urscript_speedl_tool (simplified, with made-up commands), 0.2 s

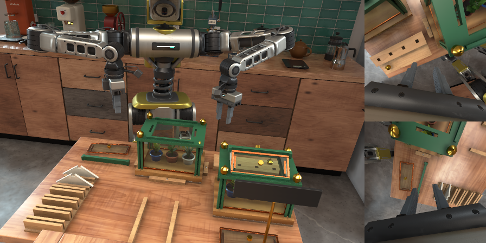R -223 479 1023, 0 100 -1, 36 -1 -93, 35. L 190 533 1077, 0 100 0, -70 0 71, 38. Base. Camera 735, 2 46 89, 100 -5 0

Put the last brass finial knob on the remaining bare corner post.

right: speedl(in_tool([0.061, -0.018, 0.013, 0.00, 0.00, -0.70]), a=5)
right: rq_move(174)
left: speedl(in_tool([-0.129, -0.166, 0.097, -0.03, 0.02, -0.65]), a=5)
left: rq_move(166)
set_base([0.000, 0.000, 0.00])
